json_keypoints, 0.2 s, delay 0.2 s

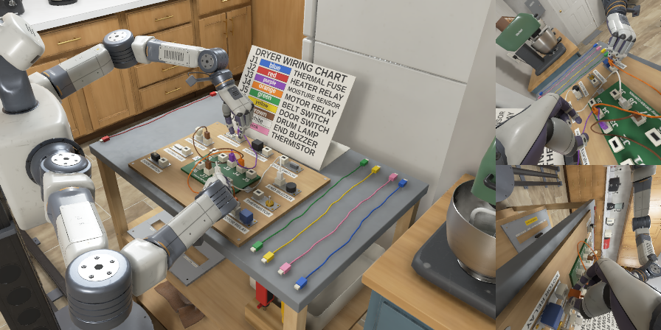R 432 -303 59, 74 13 -66, -17 98 0, 4, tips 16 32 125, 16 59 126, 7 44 66, -10 42 58, -22 41 53. L 578 -106 123, 0 0 -100, -17 98 0, 10, tips 16 -29 124, 15 -65 126, 7 -44 74, -10 -40 66, -22 -39 59. Base. Camera -27 -1065 789, 46 68 -57, 82 -57 -2
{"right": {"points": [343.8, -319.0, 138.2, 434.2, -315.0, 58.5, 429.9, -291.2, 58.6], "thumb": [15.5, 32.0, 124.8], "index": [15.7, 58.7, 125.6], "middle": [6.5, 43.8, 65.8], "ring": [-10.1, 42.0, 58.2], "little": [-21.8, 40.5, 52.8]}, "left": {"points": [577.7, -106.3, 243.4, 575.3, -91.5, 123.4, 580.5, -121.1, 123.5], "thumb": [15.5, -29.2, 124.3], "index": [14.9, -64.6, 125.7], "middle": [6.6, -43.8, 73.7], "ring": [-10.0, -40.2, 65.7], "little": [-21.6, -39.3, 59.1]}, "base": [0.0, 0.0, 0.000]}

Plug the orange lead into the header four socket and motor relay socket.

{"right": {"points": [375.6, -313.8, 161.6, 436.3, -313.2, 57.6, 433.2, -293.4, 57.8], "thumb": [17.6, 41.5, 121.7], "index": [17.2, 49.2, 122.6], "middle": [6.6, 44.8, 64.8], "ring": [-10.2, 42.0, 58.2], "little": [-21.5, 40.5, 52.7]}, "left": {"points": [578.6, -106.4, 242.7, 576.0, -91.4, 122.7, 581.3, -121.5, 122.7], "thumb": [15.3, -29.0, 124.3], "index": [14.4, -65.0, 125.8], "middle": [6.5, -44.4, 73.0], "ring": [-10.1, -40.9, 65.0], "little": [-21.1, -39.4, 59.2]}, "base": [0.0, -0.1, 0.000]}
